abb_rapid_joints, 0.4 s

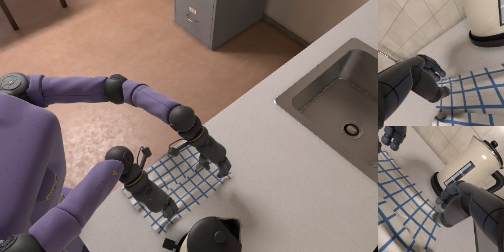R joints 138 4 -118 88 85 -87 113, 607 -56 55, 9 -10 -99, 81 -57 13, 21, tips 17 22 106, 26 59 107, 7 59 107. L joints 100 13 -62 59 59 -69 21, 747 72 54, 9 -9 -99, -92 36 -11, 26, tips 17 -22 105, 26 -64 107, 7 -64 107. Torso joints 192. Camera 683 -332 919, -2 54 -84, 100 6 2
T_ROB_R: MoveAbsJ [138.4,3.6,-117.6,88.1,85.0,-87.1,112.9], vmax, fine, tool0;
T_ROB_R: g_MoveTo 20.9;
T_ROB_R: Set_thumb [16.7,22.1,105.8];
T_ROB_R: Set_index [26.3,58.6,106.8];
T_ROB_R: Set_middle [7.2,58.6,106.8];
T_ROB_L: MoveAbsJ [100.1,13.0,-62.0,59.2,59.3,-69.0,21.2], vmax, fine, tool0;
T_ROB_L: g_MoveTo 26.4;
T_ROB_L: Set_thumb [16.7,-21.5,105.1];
T_ROB_L: Set_index [26.3,-63.5,107.3];
T_ROB_L: Set_middle [7.2,-63.5,107.3];
Set_torso [192.3];

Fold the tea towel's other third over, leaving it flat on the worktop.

T_ROB_R: MoveAbsJ [136.2,6.1,-117.1,86.0,85.9,-85.1,110.2], vmax, fine, tool0;
T_ROB_R: g_MoveTo 30.4;
T_ROB_R: Set_thumb [16.8,16.9,105.9];
T_ROB_R: Set_index [26.3,63.1,106.4];
T_ROB_R: Set_middle [7.2,63.4,106.6];
T_ROB_L: MoveAbsJ [102.3,7.1,-62.7,47.7,60.9,-69.7,14.8], vmax, fine, tool0;
T_ROB_L: g_MoveTo 44.4;
T_ROB_L: Set_thumb [16.6,-10.4,105.2];
T_ROB_L: Set_index [26.3,-70.8,106.5];
T_ROB_L: Set_middle [7.2,-69.8,106.6];
